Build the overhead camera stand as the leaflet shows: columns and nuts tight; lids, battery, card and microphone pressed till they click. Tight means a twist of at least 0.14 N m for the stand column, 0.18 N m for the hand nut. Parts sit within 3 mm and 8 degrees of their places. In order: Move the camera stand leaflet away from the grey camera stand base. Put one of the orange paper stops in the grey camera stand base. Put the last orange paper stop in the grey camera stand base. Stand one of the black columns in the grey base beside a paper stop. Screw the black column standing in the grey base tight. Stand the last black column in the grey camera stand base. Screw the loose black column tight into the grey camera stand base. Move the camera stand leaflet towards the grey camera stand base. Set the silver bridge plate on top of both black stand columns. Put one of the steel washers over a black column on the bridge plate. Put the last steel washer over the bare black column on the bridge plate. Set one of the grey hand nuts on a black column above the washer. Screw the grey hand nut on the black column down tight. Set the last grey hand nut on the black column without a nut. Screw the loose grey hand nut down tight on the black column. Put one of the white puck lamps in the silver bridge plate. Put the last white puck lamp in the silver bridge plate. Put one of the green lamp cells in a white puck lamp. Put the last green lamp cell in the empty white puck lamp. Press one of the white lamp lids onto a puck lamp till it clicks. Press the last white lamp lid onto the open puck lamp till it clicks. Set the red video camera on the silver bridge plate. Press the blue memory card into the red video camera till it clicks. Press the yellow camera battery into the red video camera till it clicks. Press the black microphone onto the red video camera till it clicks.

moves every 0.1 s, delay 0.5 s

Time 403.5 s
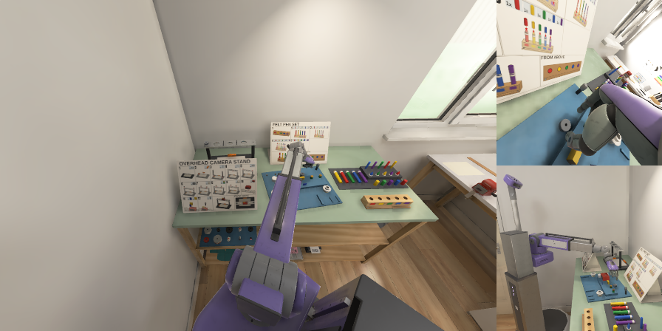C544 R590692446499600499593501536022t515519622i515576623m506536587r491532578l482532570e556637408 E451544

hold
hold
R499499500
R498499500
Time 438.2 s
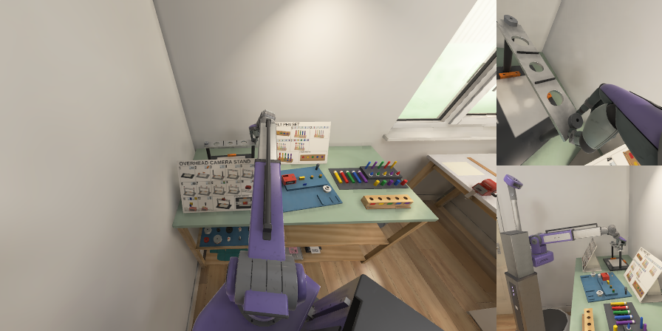C544 R508655474500600500452500588011t514525622i515568623m507534581r492530575l483532565e522607427 E451544

Rt508513499i493487497
Rt511514498i491485496
R500499499t512509499i493488497
Rt512509498i494489497
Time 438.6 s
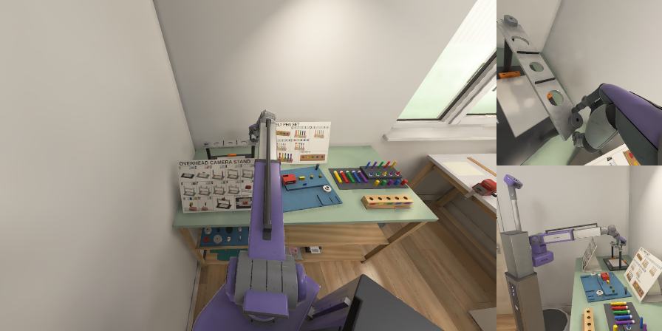C544 R508655474500600500452500588008t502527622i529565623m507534581r492530575l483532565e522607427 E451544

Rt513509498i494489497
Rt513510497i493489497
Rt514511496
Rt514512495i494488496
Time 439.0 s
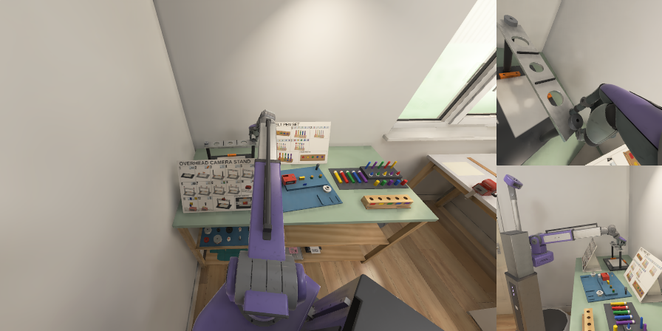C544 R507655474500600500452500588000t501534622i529559622m507535581r492530575l483532565e522607427 E451544

Rt514514495i495487496
Ri495486496
Rt510515495
Rt502498499i498501500
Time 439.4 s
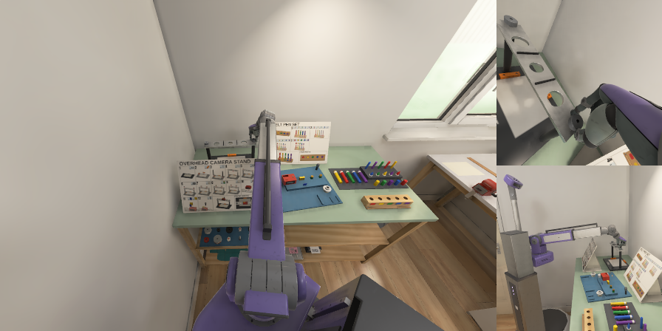C544 R507655474500600500452500588002t503531623i526560622m507534581r492530575l483532565e522607427 E451544

Rt500496499i500504500
Rt499496499
Rt494498500i505502501
Rt488502500i511498501
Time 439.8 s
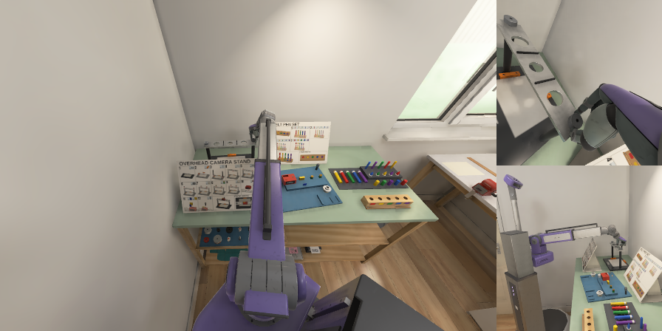C544 R507655474500600500452500588007t513528623i518565623m507534581r492530575l483532565e522607427 E451544

Rt485506500i515494500
Rt488508500i512493499
Rt497509500i504492499
Rt506512499i496488497
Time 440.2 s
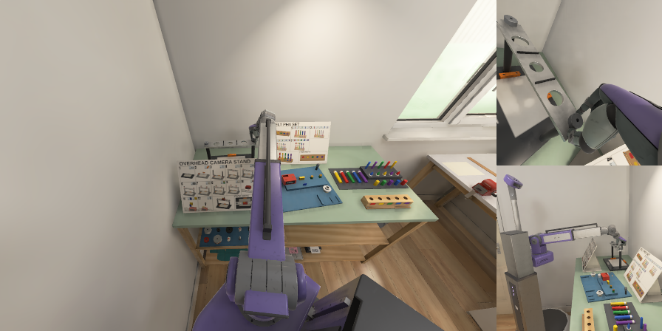C544 R508655474500600500452500588012t515524622i515568623m507534581r492530575l483532565e522607427 E451544

Rt511514498i492485496
Rt512509499i493488497
Ri493489497
Rt512509498i493489497
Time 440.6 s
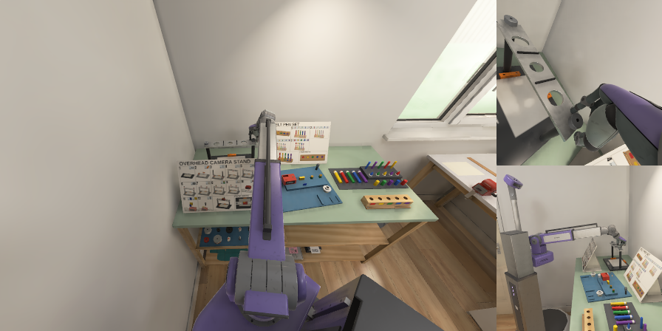C544 R508655474500600500452500588006t499528622i531564623m507534581r492530575l483532565e522607427 E451544

Rt512509497i492489497
Rt513510496i492489496
Rt514512495i493489496
Rt514513495i494487496
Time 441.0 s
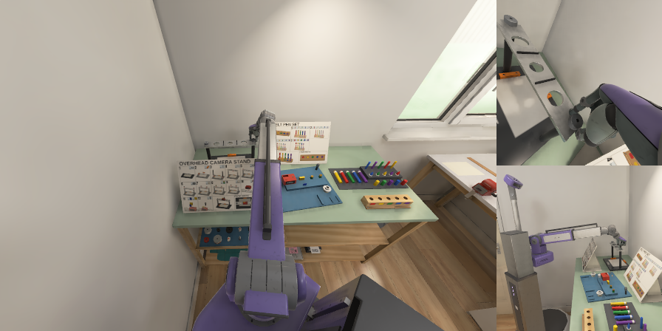C544 R507655474500600500452500588000t502534622i530558622m507535581r492530575l483532565e522607427 E451544

Rt512514495
Rt510515495i497485496
Rt503499500i497500500
Rt500496499i498502500
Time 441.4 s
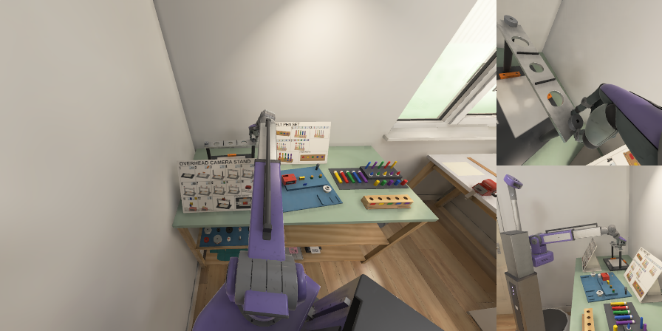C544 R507655474500600500452500588003t504530622i525562623m507534581r492530575l483532565e522607427 E451544

Rt500495499i500504500
Rt497497500i503502501
Rt491500500i509500501
Rt486505500i514495500
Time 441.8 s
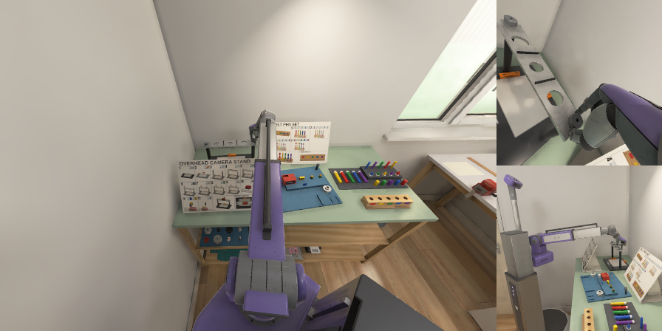C544 R508655474500600500452500588007t514528622i517565623m507534581r492530575l483532565e522607427 E451544

Rt485508500i513493499
Rt492509500i507492499
Rt502511499i499490498
Rt510513498i493486496
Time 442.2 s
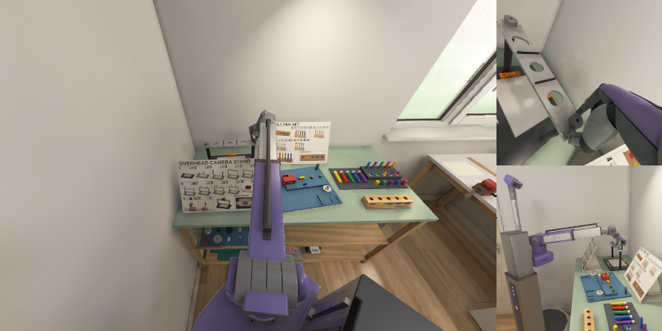C544 R508655474500600500452500588013t514523622i516569623m507534581r492530575l483532565e522607427 E451544

Rt511513498i491485496
Rt512508499i493489497
Ri493489497
Rt513509498
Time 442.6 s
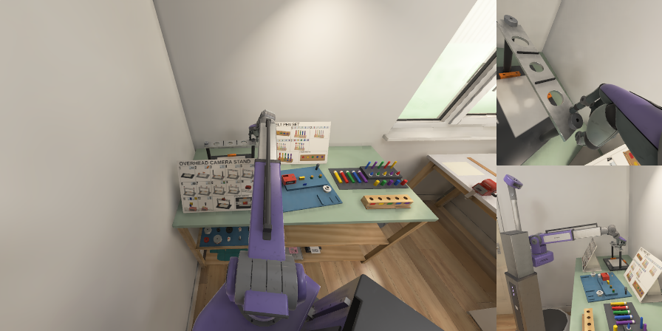C544 R508655474500600500452500588003t498530622i532562623m507534581r492530575l483532565e522607427 E451544

Rt514510497i493489497
Rt514511496i493489496
Rt515512495
Rt514514495i495487496
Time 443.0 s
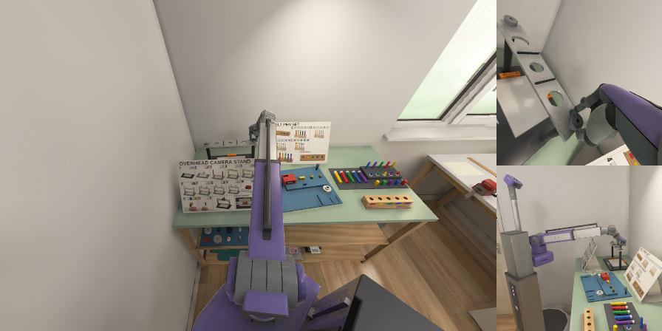C544 R507655474500600500452500588000t501534622i529559622m507535580r492530575l483532565e522607427 E451544

Ri496486496
Rt510516495
Rt503499499i498503500
Rt501496499i499506500
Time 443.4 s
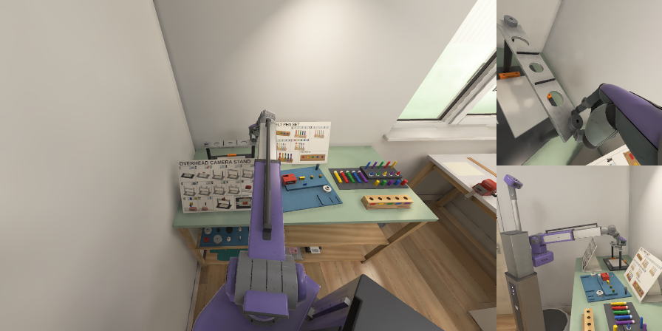C544 R507655474500600500452500588003t505530622i523562623m507534581r492530575l483532565e522607427 E451544

Rt499496499i501504500
Rt494498500i507501501
Rt487503500i512497501
Rt485507500i514493499
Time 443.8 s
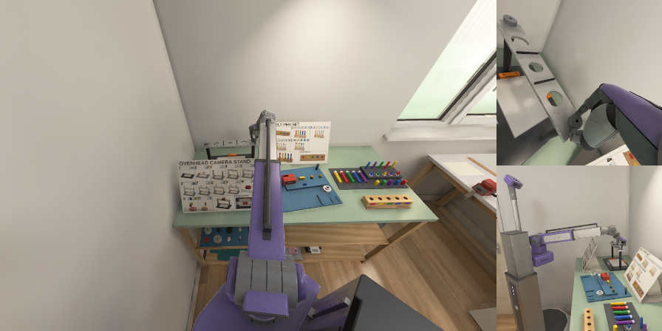C544 R507655474500600500452500588007t514527623i516564622m507534581r492530575l483532565e522607427 E451544

Rt490509500i510492499
Rt498510500i502491499
Rt507512499i495488497
Rt511514498i492486496
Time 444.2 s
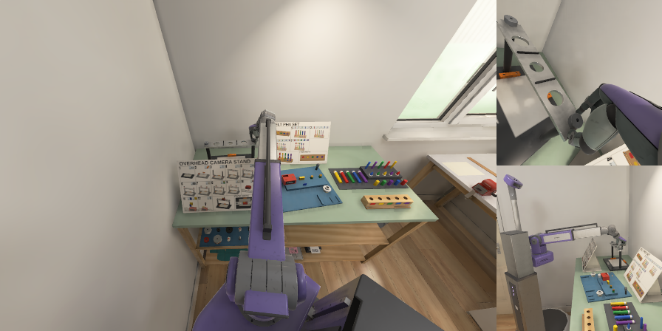C544 R508655474500600500452500588014t513523622i518569623m507534581r492530575l483532565e522607427 E451544

Rt512509499i493489497
Ri493489497
Rt513508498i493489497
Rt513509497i493489497
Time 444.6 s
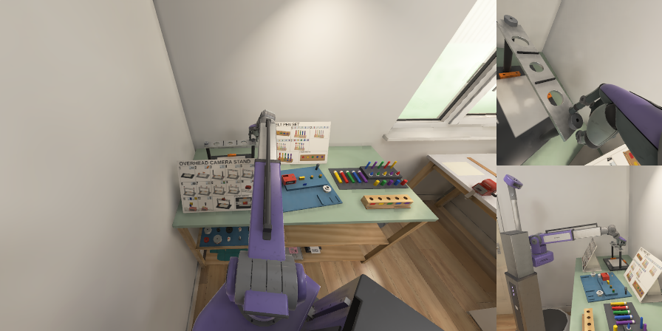C544 R507655474500600500452500588000t499532622i532560622m507534581r492530575l483532565e522607427 E451544

Rt514510496i493489496
Rt514512495i493488496
Rt513513495i494487496
Rt511514495i495485496
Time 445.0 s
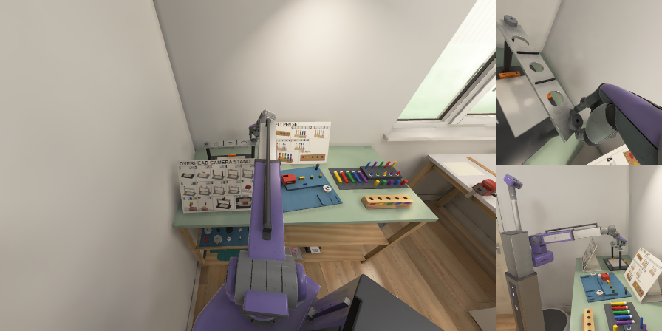C544 R507655474500600500452500588000t502533622i529559622m507535581r492530575l483532565e522607427 E451544

Rt509515495
Rt503499500i498500500
Rt501496499i499504500
Rt500496499i500505500
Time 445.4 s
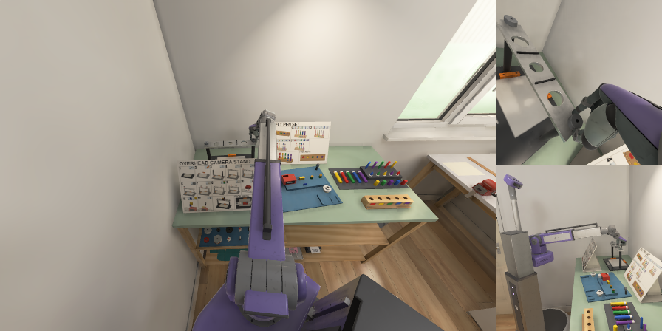C544 R508655474500600500452500588005t508529622i523563623m507534581r492530575l483532565e522607427 E451544

Rt496497500i504502501
Rt490501500i510499500
Rt485506500i514495500
Rt487508500i513493499
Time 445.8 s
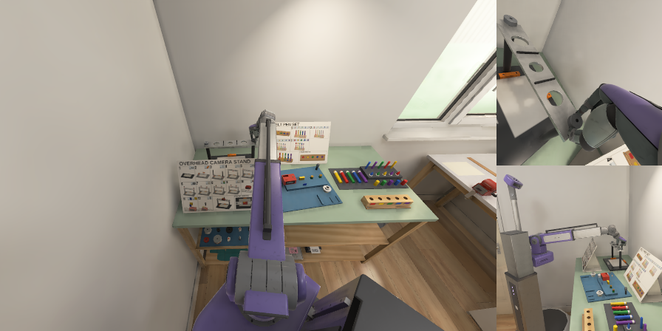C544 R508655474500600500452500588008t514527622i516565623m507534581r492530575l483532565e522607427 E451544

Rt494509500i505492499
Rt504511499i497489498
Rt510514498i492486496
Rt513509499
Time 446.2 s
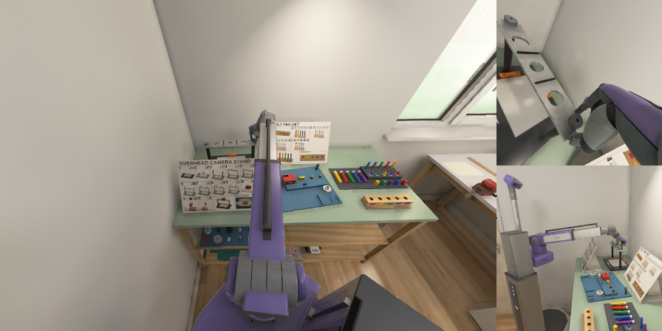C544 R508655474500600500452500588013t510523622i520568623m507534581r492530575l483532565e522607427 E451544

hold
Rt512509498i493489497
Rt512509497
Rt512510496i492488496
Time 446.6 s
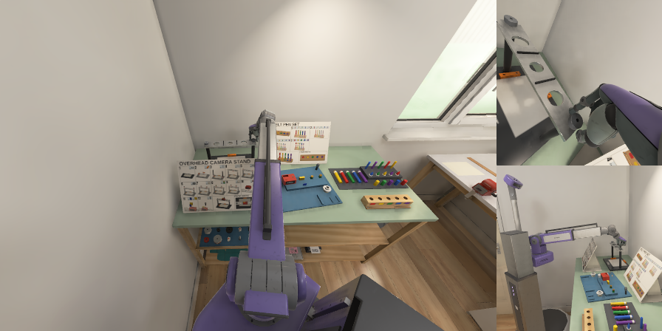C544 R507655474500600500452500588000t499533622i531559622m507534581r492530575l483532565e522607427 E451544

Rt513511496
Rt513512496i493487496
Rt512514495
Rt511515495i496485496
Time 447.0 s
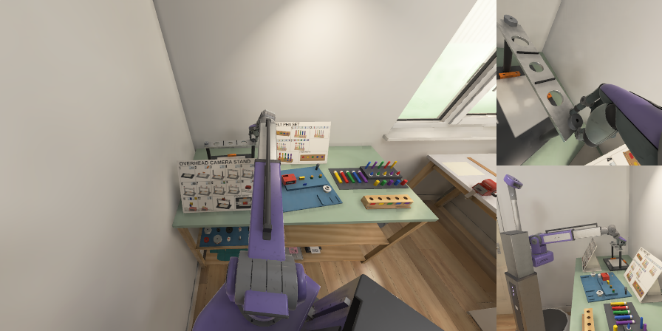C544 R508655474500600500452500588000t503533622i529560622m507535581r492530575l483532565e522607427 E451544

Rt504499499i497500499
Rt502497499i499502500
Rt500495499i500504500
Rt498497500i502503501
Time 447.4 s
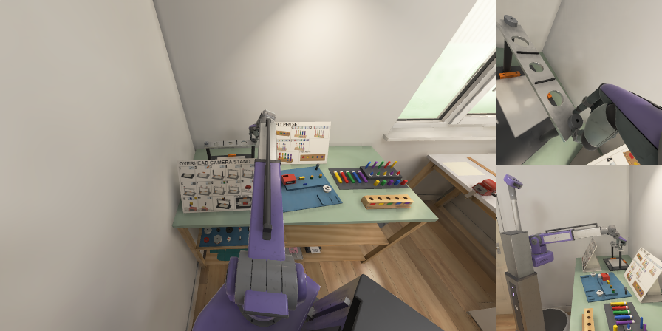C544 R507655474500600500452500588005t508529622i521564623m507534581r492530575l483532565e522607427 E451544

Rt492499500i507500501
Rt487504500i513496500
R500500499t485507500i514492499
Rt491508500i509492499
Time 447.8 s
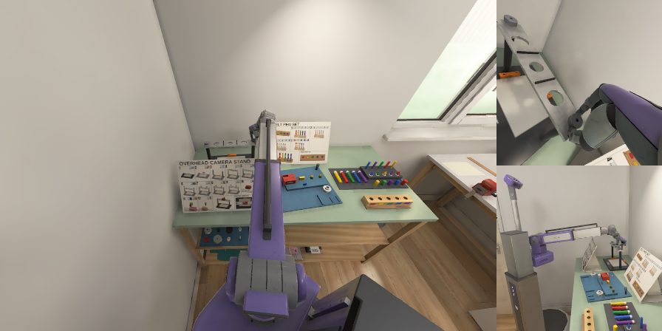C544 R508655474500600500452500588010t515526622i515567623m507534581r492530575l483532565e522607427 E451544

Rt500510499i500491498
Rt509513499i494487497
Rt511514498i491485496
Rt512508499i493489497
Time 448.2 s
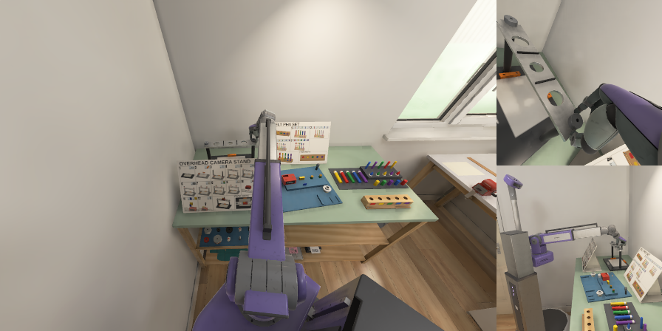C544 R507655474500600500452500588012t507524622i523568624m507534581r492530575l483532565e522607427 E451544

hold
Rt513509498i494489497
Rt513510497i493489497
Rt514511496i493489496
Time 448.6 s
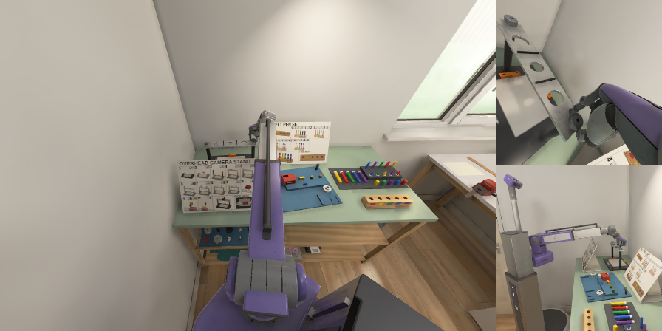C544 R507655474500600500452500588000t500534622i531559622m507534581r492530575l483532565e522607427 E451544

Rt514512495i493488496
Rt513513495i494487496
Rt511514495i495485496
Rt509515495
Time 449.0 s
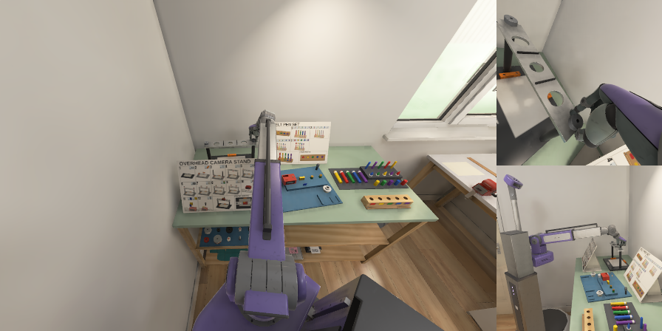C544 R507655474500600500452500588000t502532622i528559622m507534581r492530575l483532565e522607427 E451544

Rt502498500i498501500
Rt500496499i500504500
Rt499496499
Rt494498500i505502501
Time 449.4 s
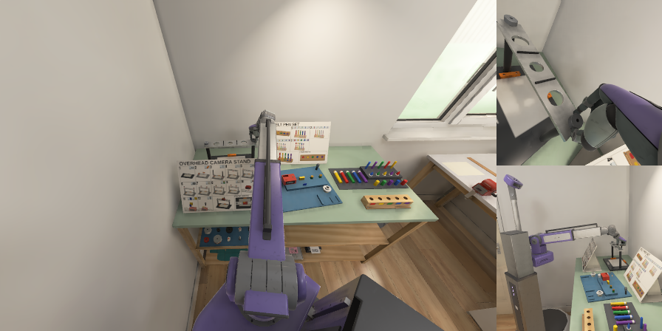C544 R507655474500600500452500588006t511528622i520564623m507534581r492530575l483532565e522607427 E451544

Rt488501500i511498500
Rt485506500i515494499
Rt488508500i512493499
Rt496509500i504492499
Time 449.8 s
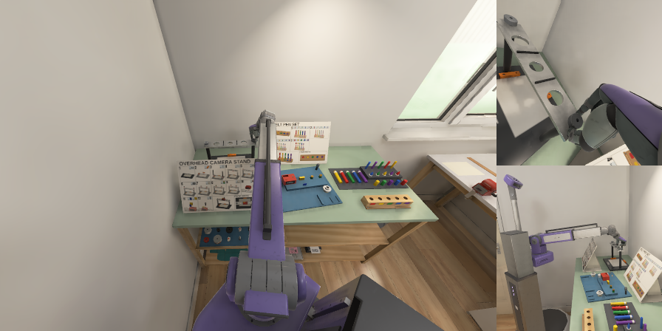C544 R508655474500600500452500588010t515526622i515567623m507534581r492530575l483532565e522607427 E451544

Rt506512499i496489498
Rt511514498i492485496
Rt512509499i492488497
hold
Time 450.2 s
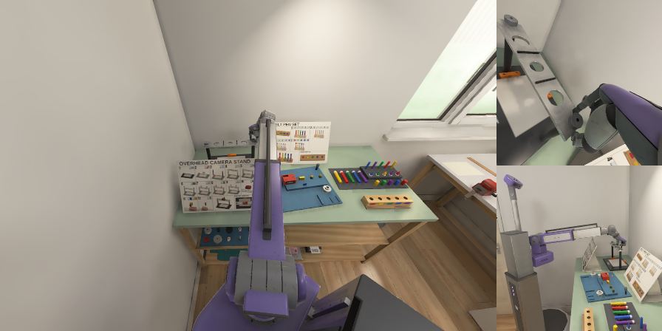C544 R508655474500600500452500588010t503525622i527566623m507534581r492530575l483532565e522607427 E451544

Rt512509498
Rt513510497i494489497
Rt514511496i493489496
Rt514512495i493489496
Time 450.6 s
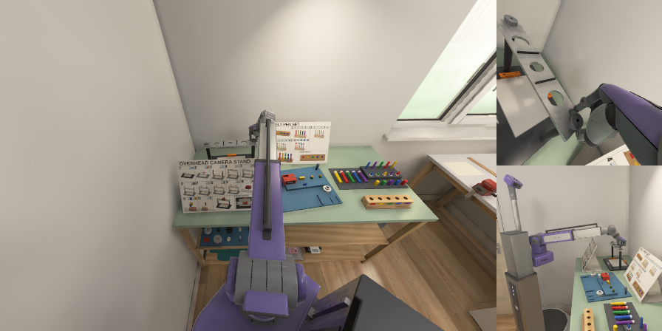C544 R507655474500600500452500588000t501534622i530558622m507535581r492530575l483532565e522607427 E451544

Rt513513495i493487496
Rt512514495
Ri497485496
Rt502499500i497500500
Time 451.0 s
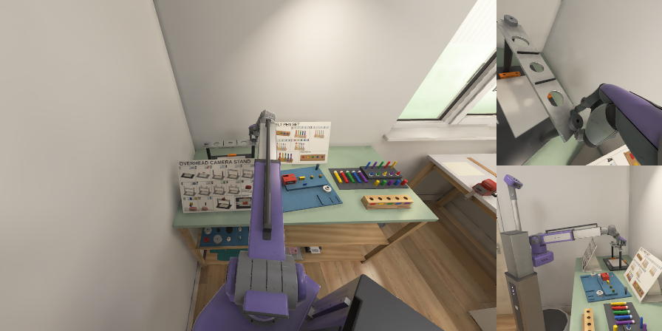C544 R507655474500600500452500588000t503532622i527560622m507534581r492530575l483532565e522607427 E451544

Rt501496499i499502500
Rt500495499i500503500
Rt497497499i503502500
Rt491500500i509500501
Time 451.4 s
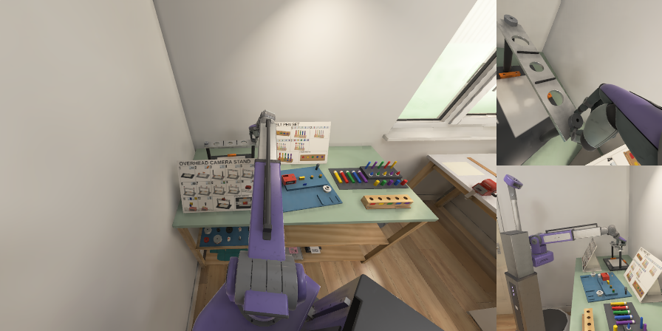C544 R508655474500600500452500588007t512528622i518565623m507534581r492530575l483532565e522607427 E451544

Rt486505500i514496500
Rt485508500i513493499
Rt493508500i507492498
Rt502510500i498490498
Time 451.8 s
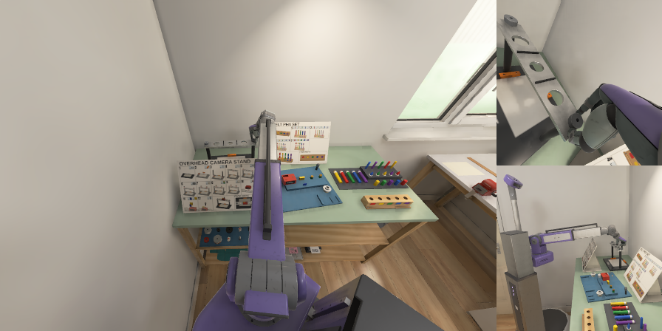C544 R508655474500600500452500588011t515525622i516568623m507534581r492530575l483532565e522607427 E451544

Rt510513499i493487497
Rt511514498i492485496
Rt512509499i494489497
Rt512509498i493490497
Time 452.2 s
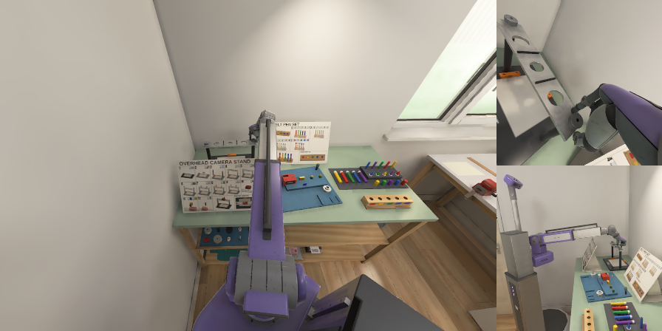C544 R508655474500600500452500588007t501528622i530565623m507534581r492530575l483532565e522607427 E451544

Rt513509497i493490497
Rt513510496i492489496
Rt513511496
Rt513512495i494486495
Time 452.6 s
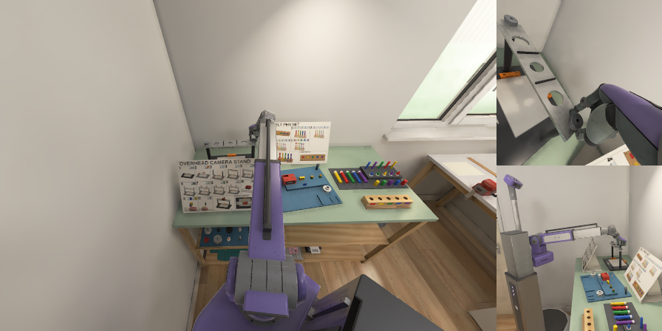C544 R507655474500600500452500588000t501534622i529558622m507535581r492530575l483532565e522607427 E451544

Ri495485496
Rt510515495i496485496
hold
Rt501498499i498502500
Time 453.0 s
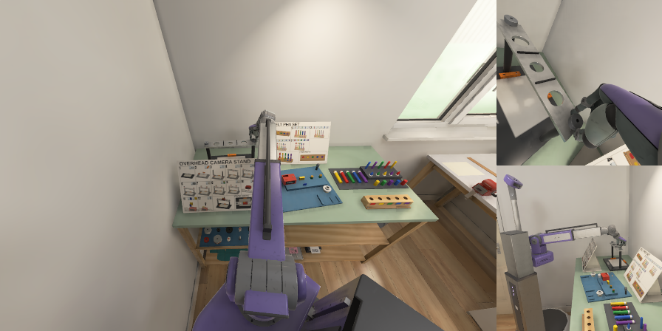C544 R507655474500600500452500588002t505531622i526562623m507534581r492530575l483532565e522607427 E451544

Rt500495499i499505500
Rt498496499i501504500
Rt493498500i506501501
Rt487503500i512497500
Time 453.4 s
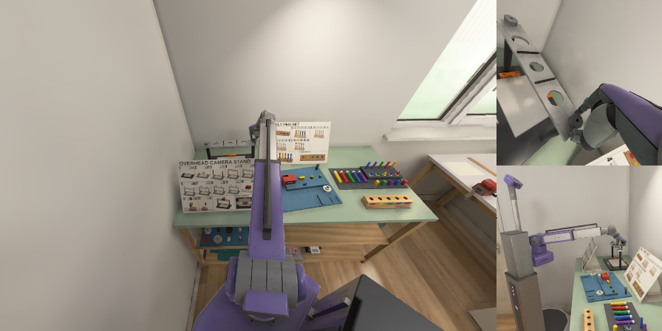C544 R508655474500600500452500588007t513528622i517565623m507534581r492530575l483532565e522607427 E451544

Rt485507500i514494499
Rt490509500i510492499
Rt499510500i503491499
Rt507512499i495488497
